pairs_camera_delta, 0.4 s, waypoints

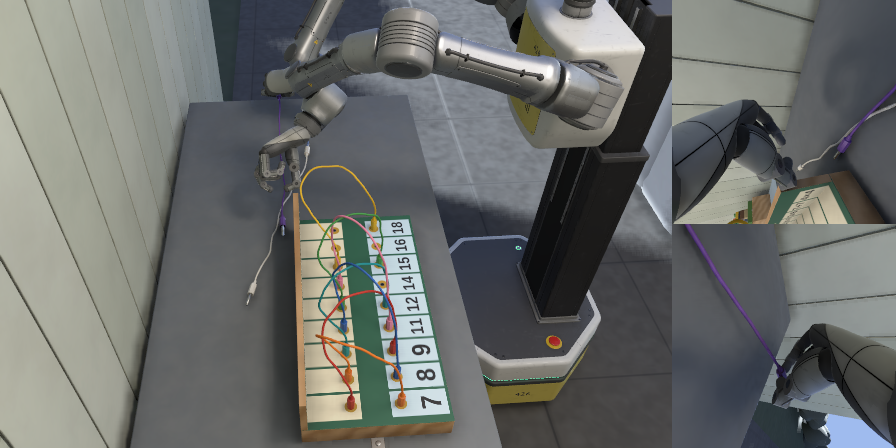R -166 -378 1805, -8 1 100, -100 1 -8, 1, tips 18 38 122, 19 63 124, 7 48 70, -11 45 62. L -130 -75 1404, 1 100 -1, 100 -1 8, 11, tips 17 -32 122, 18 -70 124, 7 -47 80, -11 -43 71. Base. Camera 1056, 0 -71 -71

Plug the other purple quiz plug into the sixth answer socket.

R: position x=+0 y=+0 z=+0 rotation rx=+0.1 ry=+0.0 rz=+0.0 grip=-1 thumb thumb_x=+0 thumb_y=+5 thumb_z=-2 index index_x=+1 index_y=-6 index_z=-2 middle middle_x=+0 middle_y=+0 middle_z=+0 ring ring_x=+0 ring_y=+0 ring_z=+0 | L: position x=+0 y=+73 z=+84 rotation rx=-0.1 ry=-0.4 rz=-0.4 grip=+1 thumb thumb_x=+0 thumb_y=+0 thumb_z=+0 index index_x=+0 index_y=+1 index_z=+0 middle middle_x=+0 middle_y=+0 middle_z=+0 ring ring_x=+0 ring_y=+0 ring_z=-1 | base forward=+0 left=+0 turn_left=+0.0
